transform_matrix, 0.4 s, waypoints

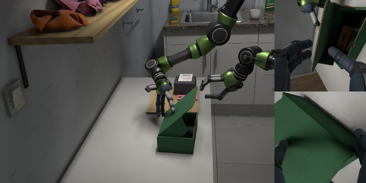R 530 -95 106, -3 54 -84, 29 -80 -52, 126, tips 0 -73 145, 12 71 147, -12 71 147. L 373 -1 232, 85 -29 -44, -45 2 -89, 30, tips 0 24 145, 12 -23 146, -12 -23 146. Base. Camera 719 1266 822, -4 -91 -40, -99 8 -8
right matrix: 0.956 0.292 -0.033 0.530 0.263 -0.802 0.536 -0.095 0.130 -0.520 -0.844 0.106; gripper: 0.126; thumb: 0.000 -0.073 0.145; index: 0.012 0.071 0.147; middle: -0.012 0.071 0.147
left matrix: -0.269 -0.450 0.852 0.373 -0.957 0.022 -0.291 -0.001 0.112 -0.893 -0.436 0.232; gripper: 0.030; thumb: 0.000 0.024 0.145; index: 0.012 -0.023 0.146; middle: -0.012 -0.023 0.146
base: 0.000 0.000 0.000

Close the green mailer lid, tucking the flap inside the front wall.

right matrix: 0.955 0.294 -0.031 0.530 0.265 -0.804 0.533 -0.095 0.131 -0.517 -0.846 0.105; gripper: 0.125; thumb: 0.000 -0.072 0.146
left matrix: -0.309 -0.345 0.886 0.382 -0.951 0.111 -0.289 -0.034 0.001 -0.932 -0.363 0.245; thumb: 0.000 0.023 0.146; index: 0.012 -0.023 0.147
